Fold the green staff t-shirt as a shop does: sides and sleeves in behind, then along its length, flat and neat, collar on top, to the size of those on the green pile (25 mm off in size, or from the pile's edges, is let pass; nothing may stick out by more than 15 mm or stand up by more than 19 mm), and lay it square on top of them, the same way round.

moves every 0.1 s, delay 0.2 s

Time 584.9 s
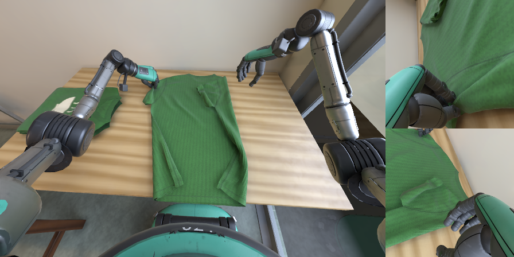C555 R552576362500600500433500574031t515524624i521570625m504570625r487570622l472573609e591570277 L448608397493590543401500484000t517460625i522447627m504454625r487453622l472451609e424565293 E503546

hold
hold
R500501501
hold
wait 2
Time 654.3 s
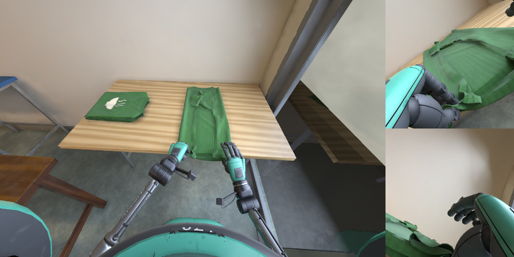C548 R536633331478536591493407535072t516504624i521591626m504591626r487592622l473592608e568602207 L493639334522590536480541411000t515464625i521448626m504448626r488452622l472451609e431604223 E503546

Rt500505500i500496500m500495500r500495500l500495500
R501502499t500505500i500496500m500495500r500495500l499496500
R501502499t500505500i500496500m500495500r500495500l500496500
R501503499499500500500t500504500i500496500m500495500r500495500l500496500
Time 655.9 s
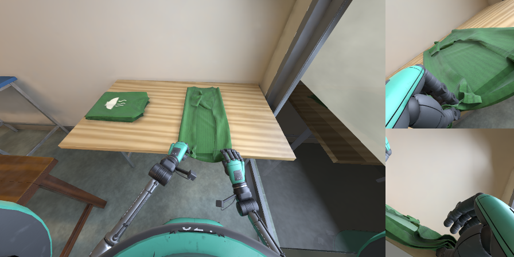C548 R537638330480539590492408538026t515524624i520568626m504563626r488566621l473568609e567602207 L493639334522590536480541411000t515464625i521448626m504448626r488452622l472451609e431604223 E503546

R500502499t500504500i500494500m500494500r500495500l500495500
R500503499499501500500t500505500i500494500m500494500r500495500l500495500
R500502500t500505500i500494500m500494500r500495500l500495500
R501502499t500505500i500494499m500494499r500495500l500495500
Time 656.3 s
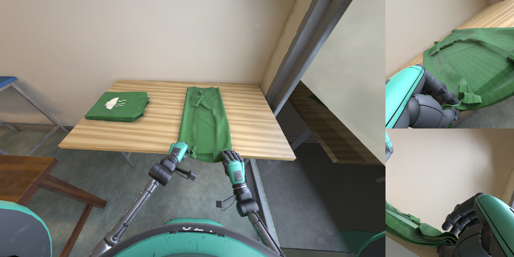C548 R537639330480540590492408539014t515529624i521560626m504556626r488560622l473562609e567602207 L493639334522590536480541411000t515464625i521448626m504448626r488452622l472451609e431604223 E503546

R500502499t500505500i500493499m500494499r500495500l500495500
R500502499t500505500i500494500m500494500r500495500l500495500
R500502500499500500500t500505500m500496500r500495500l500495500
R500502500t500506499i500494499r500495500l500495500
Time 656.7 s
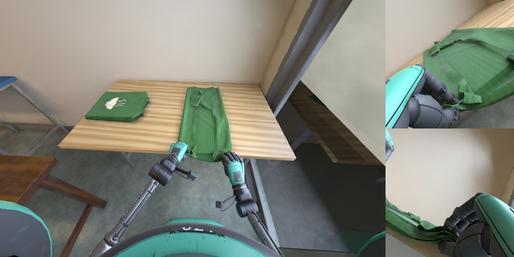C548 R537640329480540590493408539003t515534625i521553626m504549626r488554622l473556609e567602206 L493639334522590536480541411000t515464625i521448626m504448626r488452622l472451609e431604223 E503546

Rt500508499i500494498r500495500l500495500
Rt500512497i499494498m500496498r500496500
R500500500t502528489i498486494m501491495
Rt505542478i497478489m502487492
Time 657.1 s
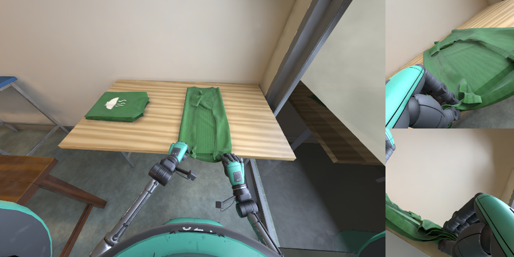C548 R537640329480541589493409540001t515534626i522551626m504549627r488548622l473550610e567602206 L493639334522590536480541411000t515464625i521448626m504448626r488452622l472451609e431604223 E503546

Rt506545474i497475487m502485491
hold
Rm503486492
hold
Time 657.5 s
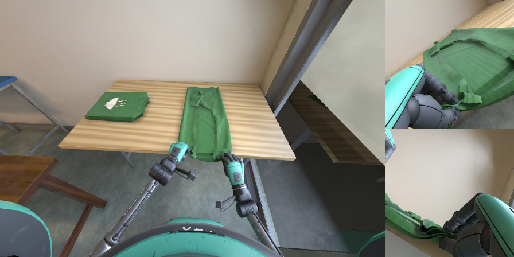C548 R537640329480541589493409540000t515536625i521551626m503549626r488547622l473549609e567602207 L493639334522590536480541411000t515464625i521448626m504448626r488452622l472451609e431604223 E503546

hold
R500497500498500500500 L500496500
R500493500496500500500 L500492500501500500500
R500490500495500499500 L500489500502500499500
R500490500494500499500 L500489500
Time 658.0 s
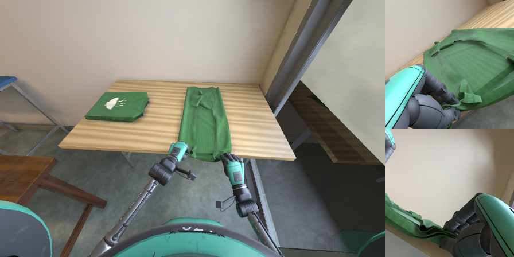C548 R537639329480543588493410543000t515536625i521551626m504550627r488547622l473549609e567602205 L494638334523590537480541411000t515464625i521448626m504448626r488452622l472451609e431604223 E503546

R500488501494500499500 L500487500502500500500
R500487501493500499500 L500486500502500500500e496500500
R500486502492500499500 L500484500502500500500e495499500
R500485501492500500500 L500483500502500499500e496499501
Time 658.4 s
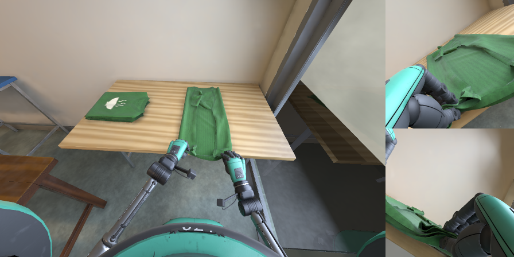C548 R537635329481551584491414550000t515536625i521551626m504550627r488547622l473549609e568600202 L493633334523589539480544412000t515464625i521448626m504448626r488452622l472451609e430604223 E503546

R500483501492500500500 L500482500502500499500
R501482501492500499500 L500483500
R501481502492500499500 L500481501502500500500
R500481502492500500500m502485491 L500480501
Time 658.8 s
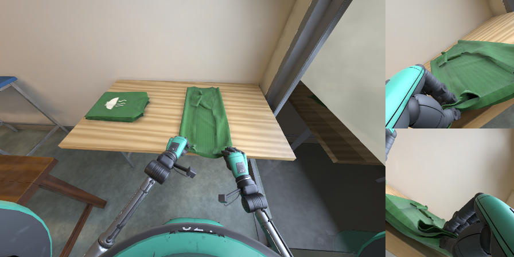C548 R537629330481561577491421560000t515536625i521551626m504550627r488547622l473549609e568599199 L493626334524588541480546413000t515464625i521448626m504448626r488452622l472451609e429604223 E503546

R500480503492500500500 L500479501
R500479503492500500500 L500478501
R500478503493499500500 L500479501
R500478503493499500500 L500479502
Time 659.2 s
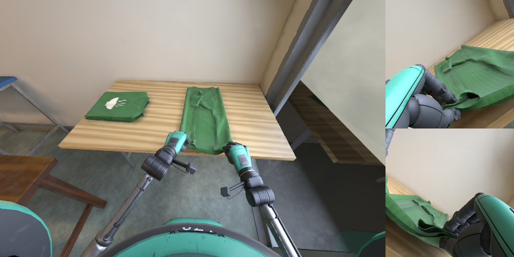C548 R537621330482569570490428569000t515536625i521551626m503549626r488547622l473549609e568599198 L493617334524587542480547414000t515464625i521448626m504448626r488452622l472451609e429604225 E503546

R500477503493500499500 L501478502
R500477503493500500500e501504509 L501478502
R500477504494500500500e508504513 L500478502
R501477504494500500500 L500479502
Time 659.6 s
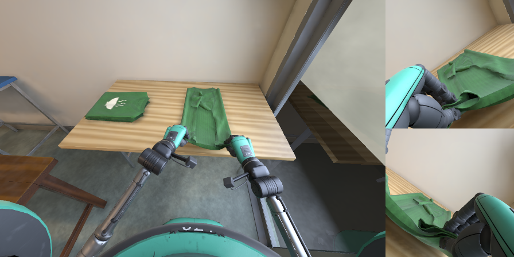C548 R537612331481576562490435576000t515536625i521551626m503549626r488547622l473549609e568600201 L494609335524587542480547414000t515464625i521448626m504448626r488452622l472451609e429604228 E503546

R500477504494500500500 L500479503
R500477504494500500500 L500480503499500500500
R500477505494500500500 L500480503
R500477505495500500500 L500480503
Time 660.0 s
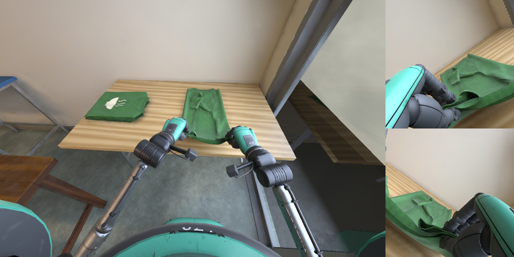C548 R537603333481581556490442581000t515536625i521551626m503550627r488547622l473549609e571602208 L493600336524588542480547414000t515464625i521448626m504448626r488452622l472451609e430605233 E503546

R501478505495499500500 L500481503499500500500
R501479504496499500500 L500482503
R501480504496500500500 L500484503
R500481504497500500500 L500484503
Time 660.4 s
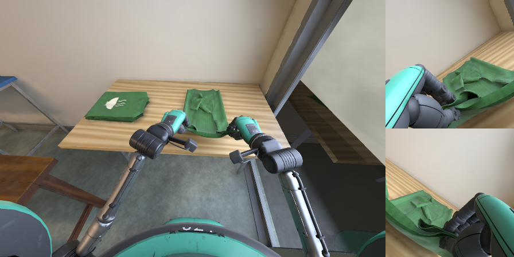C548 R537595334481585550489448585000t515536625i521551626m503550627r488547622l473549609e572604217 L494593337524588541480546413000t515464625i521448626m504448626r488452622l472451609e432605239 E503546

R500483504497500500500 L501485503499500500500
R500484504497500500500 L501486503
R500486503 L500488502e500498515
R500488502498500500500 L500490502499500501500e495497514
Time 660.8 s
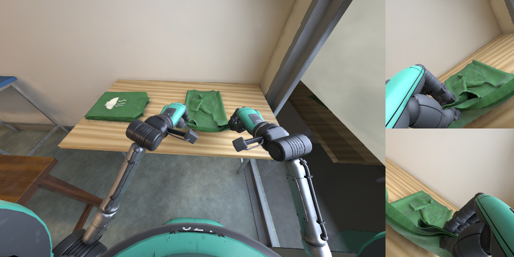C548 R537588336481587546489452587000t515536625i521551626m503550627r488547622l473549609e572605226 L494587338524588540480545413000t515464625i521448626m504448626r488452622l472451609e434605244 E503546

R500492501 Le496497510
hold
hold
hold
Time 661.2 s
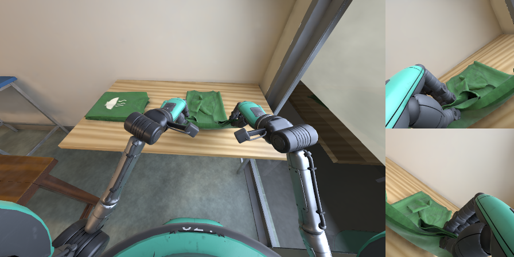C548 R537584336481588544489453588000t515536625i521551626m503550627r488547622l473549609e572605230 L494584339523589539480544412000t515464625i521448626m504448626r488452622l472451609e433604248 E503546

hold
L499499500
hold
hold
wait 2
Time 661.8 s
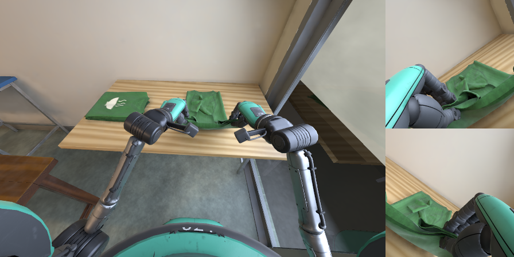C548 R537585336481588544489453588000t515536625i521551626m503550627r488547622l473549609e571605230 L494584339523589539480544413000t515464625i521448626m504448626r488452622l472451609e433604248 E503546

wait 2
R500497500e503498500 L500497500
R500490500e508490500 L500490499e504493497
R500482500e512480500 L500482499e507485495
R500478499e513474499 L501478499e507479493
R500482499e512476498 L500482500500499500500e505480494
R500490500e510483498 L500490500e504488495
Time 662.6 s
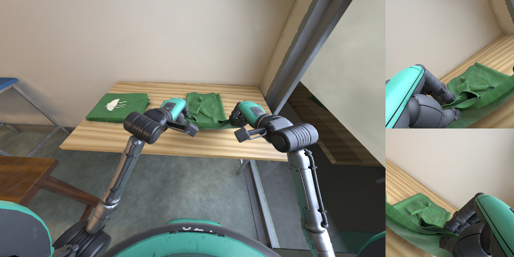C548 R537584338481588544489453588000t515536625i521551626m503550627r488547622l473549609e576603232 L494584340523589539480544413000t515464625i521448626m504448626r488452622l472451609e435603248 E503546

Re507493499 Le503496496
hold
hold
hold
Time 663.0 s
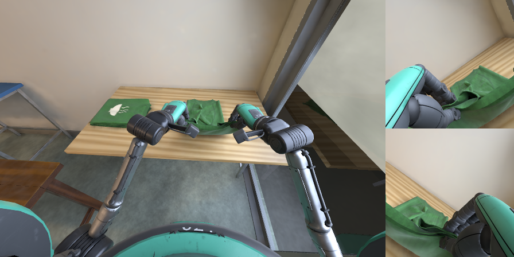C547 R537586339481588544489453588000t515536625i521551626m503550627r488547622l473549609e578603233 L494586341523589539480544412000t515464625i521448626m504448626r488452622l472451609e436605248 E503546

hold
hold
hold
hold
hold
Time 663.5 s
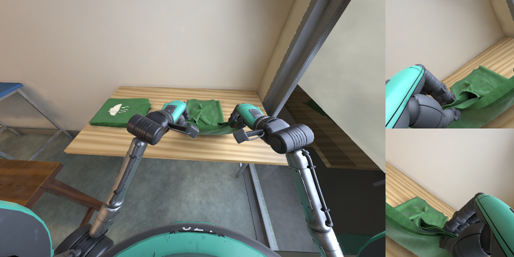C547 R537585339481588544489453588000t515536625i521551626m503550627r488547622l473549609e578603233 L494585341523589539480544412000t515464625i521448626m504448626r488452622l472451609e436605248 E503546

B503500500
B509499500
B517499500
B524499500
B530498499
B535498499
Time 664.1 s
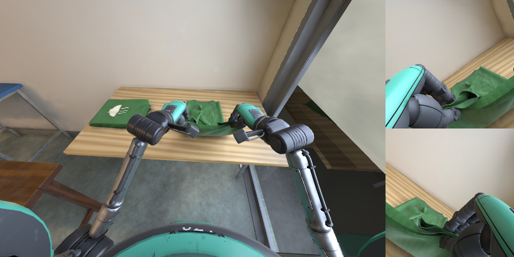C547 R537585339481587545489453588000t515536625i521551626m503550627r488547622l473549609e578603235 L494585341523589540480544413000t515464625i521448626m504448626r488452622l472451609e437605250 E503546

B539498499
B543498500
B545497499
B546497499
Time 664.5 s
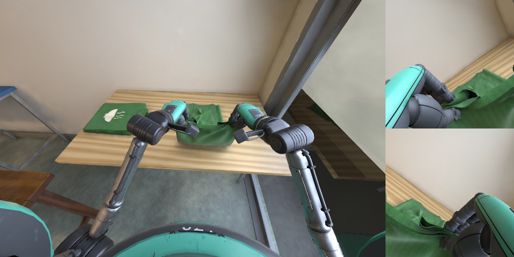C547 R537585339481588544489453588000t515536625i521551626m503550627r488547622l473549609e579603235 L494585341523589540480544412000t515464625i521448626m504448626r488452622l472451609e437605250 E503546

B546497499
B546497500
B543497500
B540498499
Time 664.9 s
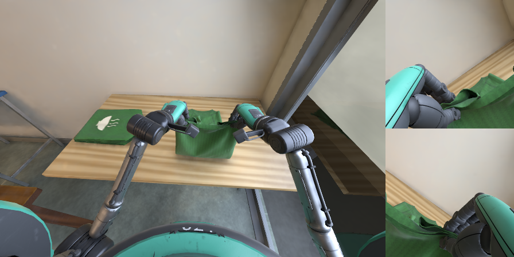C547 R537585339481588544489453588000t515536625i521551626m503550627r488547622l473549609e579603235 L494585341523589539480544412000t515464625i521448626m504448626r488452622l472451609e437605250 E503546

B535498499
B530498499
B524498500
B518499500
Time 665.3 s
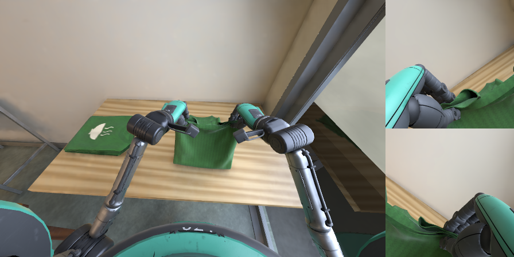C547 R537586339481588544489454588000t515536625i521551626m503550627r488547622l473549609e579603233 L494585341523589539480544412000t515464625i521448626m504448626r488452622l472451609e437605248 E503546

B511500500
hold
hold
hold
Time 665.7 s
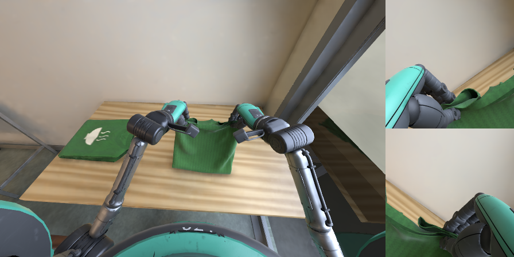C547 R537586339481588544489454588000t515536625i521551626m503550627r488547622l473549609e578603232 L494585341523589539480544412000t515464625i521448626m504448626r488452622l472451609e436605247 E503546

hold
hold
hold
hold
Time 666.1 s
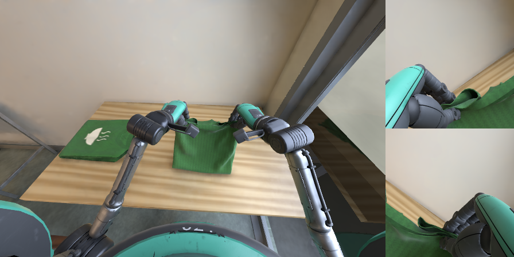C547 R537585339481588544489453588000t515536625i521551626m503550627r488547622l473549609e578603233 L494585341523589540480544412000t515464625i521448626m504448626r488452622l472451609e436605248 E503546

hold
hold
hold
hold
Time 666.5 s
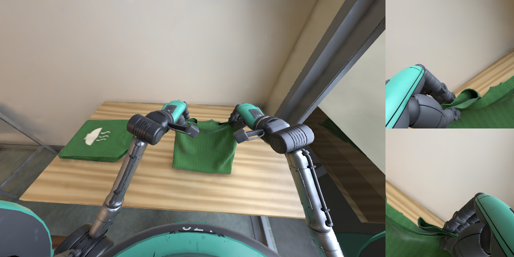C547 R537585339481588544489453588000t515536625i521551626m503550627r488547622l473549609e578603233 L494585341523589539480544412000t515464625i521448626m504448626r488452622l472451609e436605248 E503546

hold
hold
hold
hold
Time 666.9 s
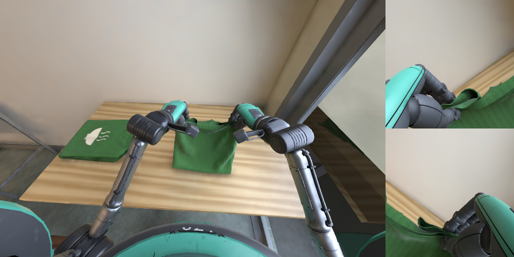C547 R537585339481588544489453588000t515536625i521551626m503550627r488547622l473549609e578603233 L494585341523589539480544412000t515464625i521448626m504448626r488452622l472451609e436605248 E503546

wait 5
R499500505499500500500 L499500505e497498506
R498500510 L498500510499500500500e492496513
R497501515498500500500 L497501515e489494519
R497502518498500500500 L497502518498500500500e492494518
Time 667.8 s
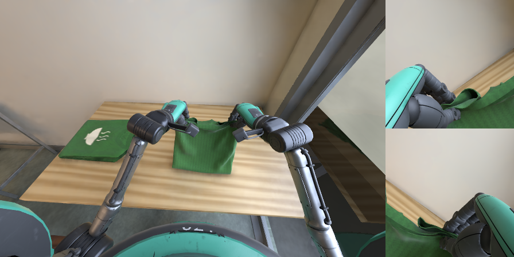C547 R537585341481588544489454588000t515536625i521551626m503550627r488547622l473549609e578603235 L494585343523589539480543412000t515464625i521448626m504448626r488452622l472451609e435605250 E503546

R497503520497500500500 L497503520
R497503520497500500500 L497503520498500501500
R497504521497500500500 L497505521498500501500
R497504522497499499500 L497505522497500501500
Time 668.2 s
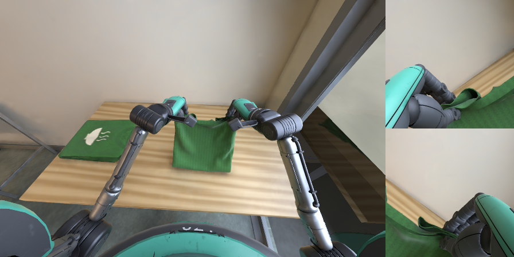C547 R536587348481590540489458590000t515536625i521551626m503550627r488547622l473549609e576603243 L492587351522590537480541411000t515464625i521448626m504448626r488452622l472451609e433603257 E503546

R497506523496499499500 L497506523497499500500
R498507523496500500500 L497507523497499500500e496492519
R499508523496500500500 L498508523497500501500e490489521
R499508523496500499500 L498508522497500501500e493489521
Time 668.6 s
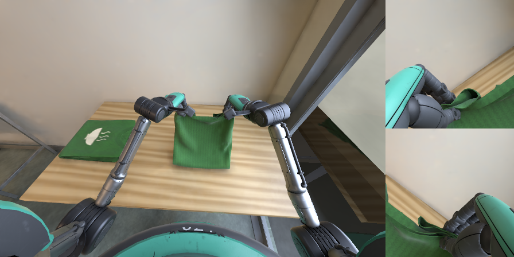C547 R535589357481592535488463592000t515536625i521551626m503550627r488547622l473549609e574601253 L491590360522592533480537409000t515464625i521448626m504448626r488452622l472451609e434600264 E503546

R499509522496500499500 L499509521496500501500
R500510521496500500500 L500510521496500501500
R501511520496500500500 L501511520496500501500
R501512520496501499500 L500513519496500501500
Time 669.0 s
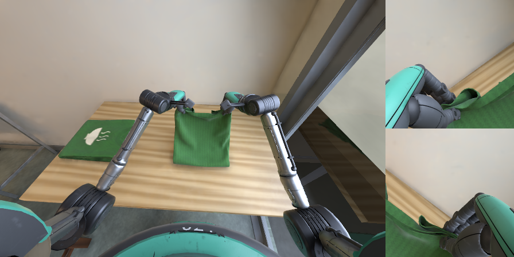C547 R534593366482594529487468594000t515536625i521551626m503550627r488547622l473549609e573598261 L491593369520594527479531407000t515464625i521448626m504448626r488452622l472451609e433596272 E503546

R500514519496501499500 L500514518496500501500
R499514518496500499500e502491515 L500514518496500500500e500491514
R500515516496500500500e508489514 L500514516496500500500e495488515
R502514515496500500500e506490513 L499513515496499501500e497489513
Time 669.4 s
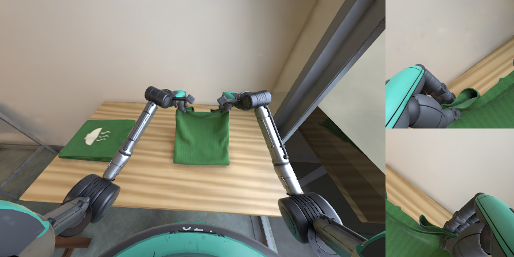C547 R534599374483596523487475596000t515536625i521551626m503550627r488547622l473549609e571595267 L491599376519596521479525406000t515464625i521448626m504448626r488452622l472451609e435593277 E503546

R501514513496500500500 L500512513497500501500
R500512511497500499500 L501512511497500501500
R500511509497500499500 L500511509497500501500
R500509507 L501509507497500500500
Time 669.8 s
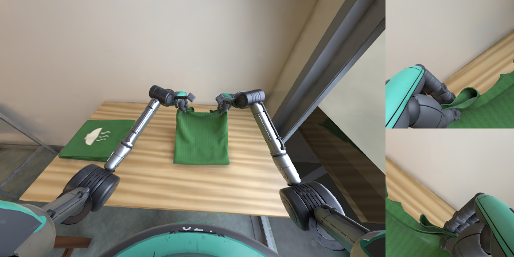C547 R535605380484597518487480597000t515536625i521551626m503550627r488547622l473549609e572592272 L491605382518597516479520404000t515464625i521449626m504448626r488452622l472451609e435589281 E503546

R500505504499500500500 L500505504
hold
R500499500
hold
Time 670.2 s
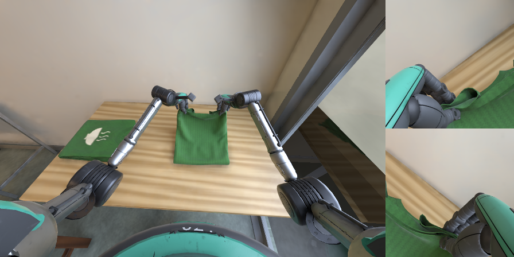C547 R535607382484597516487482598000t515536625i521551626m503550627r488547622l473549609e571591273 L491608383518598513478517404000t515464625i521449626m504448626r488452622l472451609e436588283 E503546

hold
L500500500
L500501500
hold
L500500500
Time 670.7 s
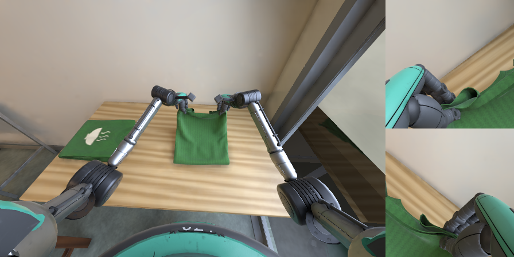C547 R535608382484597516487482598000t515536625i521551626m503550627r488547622l473549609e571591273 L491608384518597514479517404000t515464625i521449626m504448626r488452622l472451609e436588283 E503546

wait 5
R500499500 L500499500
Re501502502 Le500502502
R500498500e501505503 L500498500e499506503
Re501510505 Le499510504
Re501512506 Le499513505
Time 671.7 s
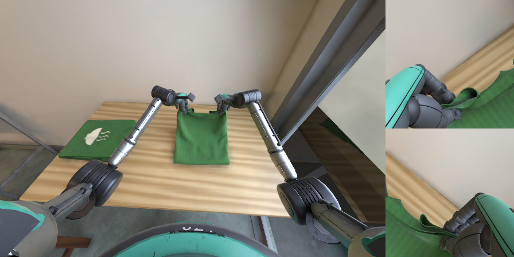C547 R535607382484597516487482598000t515536625i521551626m503550627r488547622l473549609e571591274 L491607384518597514479517404000t515464625i521449626m504448626r488452622l472451609e436589283 E503546

Re501515507 Le500515507
Re501516508 Le500516508
R500498500e501517510 L500498500e500517509
Re501517510 Le500518510
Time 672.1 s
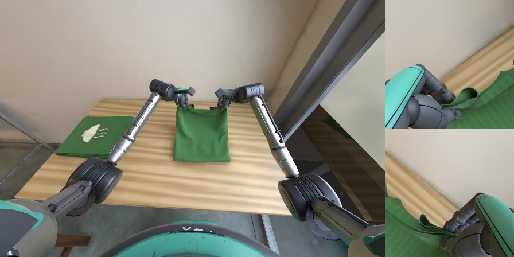C548 R535600380484597516487482598000t515536625i521551626m503550627r488547622l473549609e572590275 L491600382518598513479517404000t515464625i521449626m504448626r488452622l472451609e436588284 E503546

Re501518511 Le500518510
Re501518511 Le500518511
Re501516511 Le501517510
R500499500e501515510 L500499500e501515510
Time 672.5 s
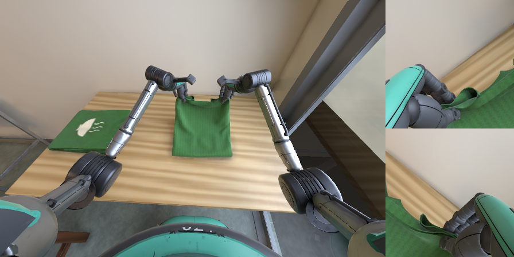C550 R535590377484597516487482598000t515536625i521551626m503550627r488547622l473549609e572588276 L491591379517598514479517404000t515464625i521449626m504448626r488452622l472451609e436586285 E503546

R500499500e500512509 L501499500e501512509
R500501500499500500500e500510508 Le501510507
Re500507506 L500500500
hold
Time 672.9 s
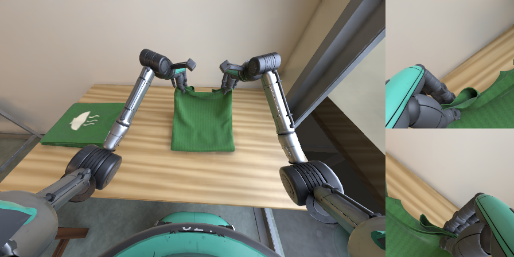C551 R534582374484597516487482598000t515536625i521551626m503550627r488547622l473549609e572585277 L491582376518598513479517404000t515464625i521449626m504448626r488452622l472451609e436583286 E503546

hold
hold
L500501499
hold
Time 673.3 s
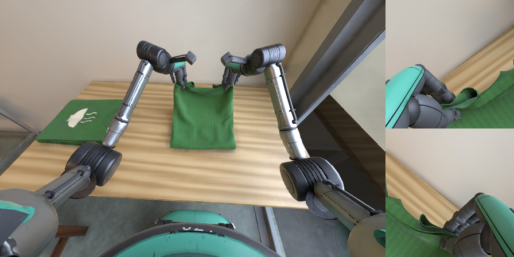C552 R534580374484598515487483598000t515536625i521551626m503550627r488547622l473549609e572584277 L491580376518597514478517404000t515464625i521449626m504448626r488452622l472451609e436582286 E503546

hold
hold
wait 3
R500504502499500500500 L500504503499500501500
R501508505498500500500 L500508505497500501500e496495505
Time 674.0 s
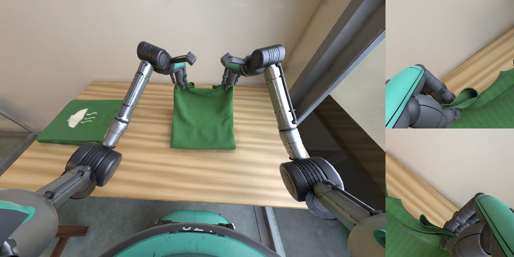C552 R534580374484598515487483598000t515536625i521551626m503550627r488547622l473549609e572584277 L491580376518598514478517404000t515464625i521449626m504448626r488452622l472451609e436582286 E503546

R501511508496500499500 L501510508496500501500e493491508
R501512509495500499500 L500512510496499501500e496491508
R500514510495500499500e502492508 L501514510495499501500
R501516511495500500500e506489508 L501516510495500501500
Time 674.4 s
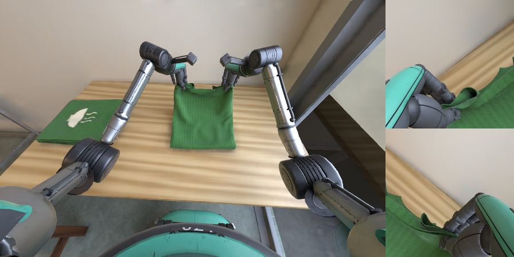C552 R535584376485598510487488598000t515536625i521551626m503550627r488547622l473549609e571582279 L491584378516598509479512403000t515464625i521449626m504448626r488452622l472451609e435579288 E503546

R502518511494500499500e503489508 L502517510494500501500e503491508
R502518511494500499500 L501518511494500501500e500487509
R500520511494500499500 L500520511494500501500e502488509
R500520511494500499500e497489509 L500520511494500501500e504488509
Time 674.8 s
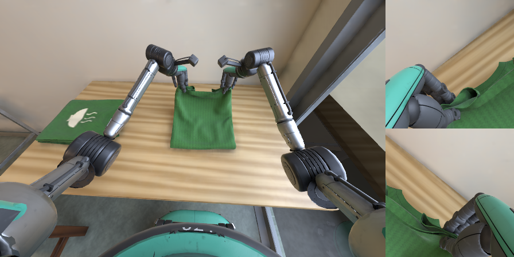C552 R535591381486599502487496599000t515536625i521551626m503550627r488547622l473549609e572578282 L491591382514599501479504402000t515464625i521449626m504448626r488452622l472451609e436575292 E503546

R500521510493500499500e500487510 L501520510494500502500e504487510
R502521509493501499500e498488510 L500521510494500502500e507487509
R501521508494500500500 L500521509494500501500
R500520508494500499500 L500520508494500501500
